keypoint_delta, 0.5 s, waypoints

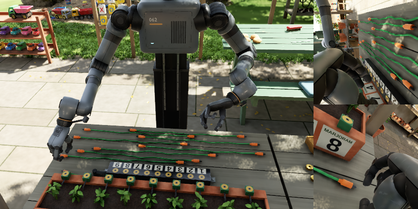R -433 814 833, 0 100 -1, -47 -1 -88, 11, tips 18 27 107, 26 66 109, 6 44 75, -13 41 66. L 208 727 897, -32 64 -70, 91 0 -42, 30, tips 17 -23 124, 26 -70 125, 6 -70 124, -13 -40 67. Base. Camera 879, -2 56 83, 100 4 0

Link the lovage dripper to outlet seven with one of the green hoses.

R506533472502501504497501496t500499500i501500500m500500500r500500500 L500500500496500502504500498t500500501i500500500m500500500r500499500 B500500500
